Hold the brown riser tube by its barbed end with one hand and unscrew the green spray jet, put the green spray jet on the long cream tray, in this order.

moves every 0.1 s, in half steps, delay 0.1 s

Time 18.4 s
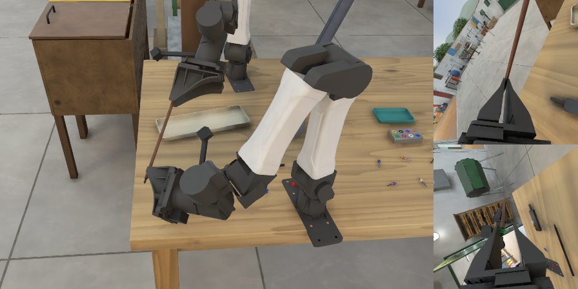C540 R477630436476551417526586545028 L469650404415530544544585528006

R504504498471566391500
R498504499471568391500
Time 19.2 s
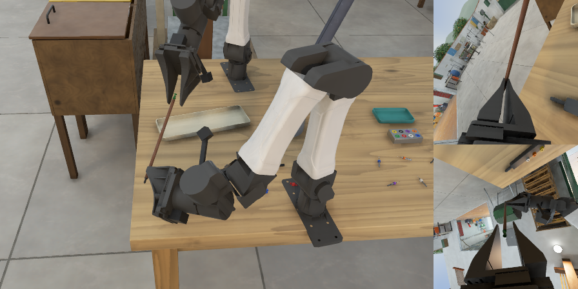C540 R478631436476551417589477460028 L469650404415530544544585528006

R500486503465564395500
R501490506469556407500
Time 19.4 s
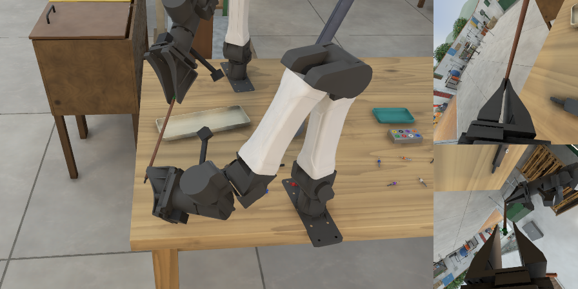C540 R478629436476550417565445448028 L469650404415530544544585528006

R502494507475544427500
R502490504483526455500
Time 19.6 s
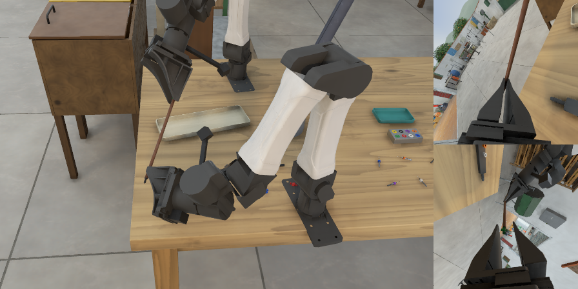C540 R478630436476551417535425444028 L469650404415530544544585528006

R500486503
hold
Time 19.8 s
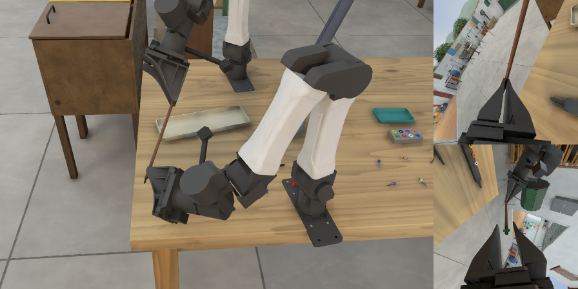C540 R478630436476551417521420444028 L469650404415530544544585528006

hold
R500486503494500501481
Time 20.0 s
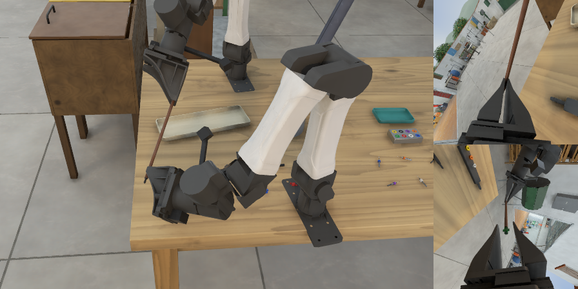C540 R478630436476551417520419444028 L469650404415530544544585528006

hold
hold
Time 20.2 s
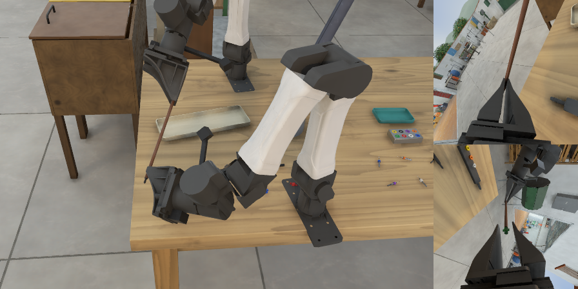C540 R478630436476550417520419445011 L469650404415530544544585528006

R500488503496500499497
R500490503498496506500
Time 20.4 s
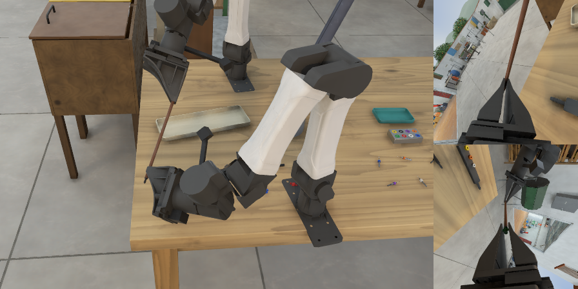C540 R478630436476550417520419445011 L469650404415530544544585528006

R500498500511478536500
R501506498523456569500
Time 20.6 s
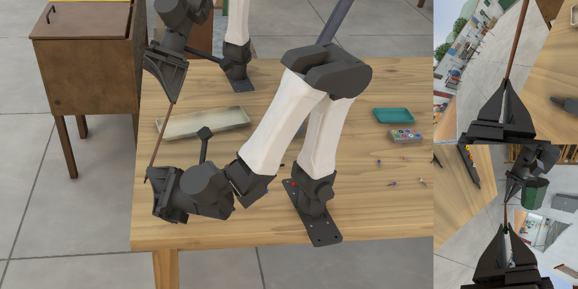C540 R478630436476550417528422445011 L469650404415530544544585528006

R498508499531444593500
R498506499532440598500
